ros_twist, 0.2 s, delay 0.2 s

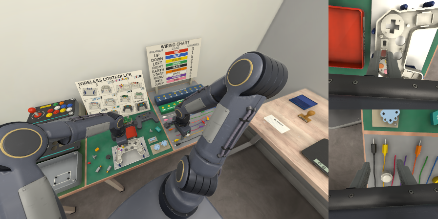R 284 -345 882, 1 0 -100, 99 -13 1, 51. L 440 -64 854, 0 0 -100, -97 25 0, 13. Base. Camera 36 -48 1528, 53 -40 -75, -60 -80 0

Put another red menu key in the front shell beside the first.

right_twist: {linear: {x: 0.000, y: 0.000, z: 0.000}, angular: {x: 0.00, y: 0.00, z: 0.00}}
right_gripper: {position: 0.051}
left_twist: {linear: {x: 0.017, y: 0.104, z: 0.040}, angular: {x: 0.00, y: 0.00, z: 0.00}}
left_gripper: {position: 0.020}
cmd_vel: {linear: {x: 0.000, y: 0.000}, angular: {z: 0.00}}
